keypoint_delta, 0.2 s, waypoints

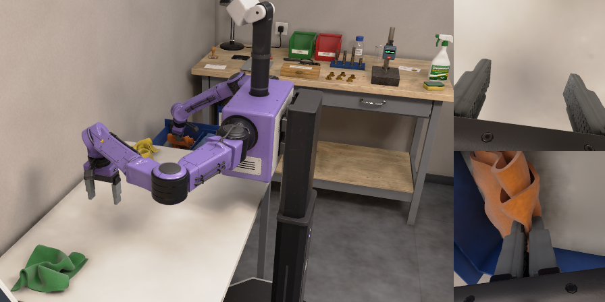R -222 1081 2228, -7 88 46, -27 43 -86, 8. L -374 845 1305, 0 100 0, -95 0 30, 80. Base. Camera 1159, 1 46 89, 100 -2 0

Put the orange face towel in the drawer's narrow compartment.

R488526465504492509508488524 B500500500
